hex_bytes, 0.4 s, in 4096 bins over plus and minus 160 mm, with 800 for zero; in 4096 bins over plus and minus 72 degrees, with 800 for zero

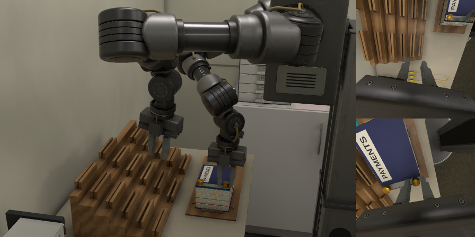R 148 721 1231, 0 100 0, 95 0 -30, 26. L -56 571 1136, -11 99 11, 92 14 -36, 28. Base. Camera 830, 0 38 92, 100 0 0

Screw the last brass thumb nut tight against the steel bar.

80480B8048037FD2C3C43800800800800800800BFC800800800
